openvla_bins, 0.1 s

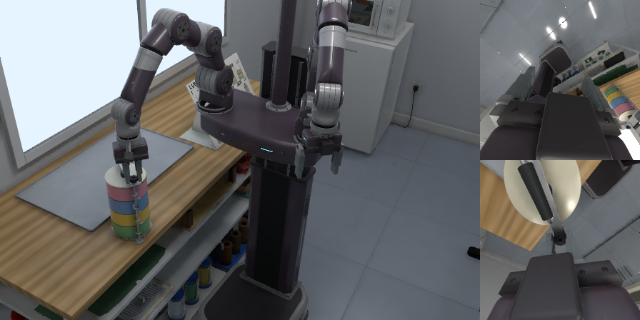R -321 52 1514, -3 83 56, 94 -17 30, 25. L 209 28 1372, -4 83 56, -97 10 -22, 94. Base. Camera 1174, 4 -83 -56

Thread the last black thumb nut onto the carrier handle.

128 128 128 125 165 153 58 128 128 128 128 128 128 255 128 128 128
